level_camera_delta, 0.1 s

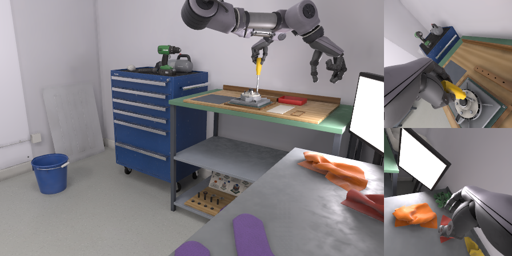R 441 124 1007, 0 100 0, 100 0 -3, 41, tips 15 19 124, 23 75 126, 5 75 125, -11 40 66, -27 38 59. L 401 136 1842, -4 100 -4, 62 0 -78, 20, tips 14 -28 124, 22 -64 125, 5 -62 125, -12 -43 56, -28 -40 50. Base. Camera 1243, 0 29 96, 100 -1 0

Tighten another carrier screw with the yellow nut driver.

R500500500500500500501t500500500i500500500m500501500r500500500l500500500 L499503499500502501486t506463484i498522491m500514494r500500500l500500500 B500500500
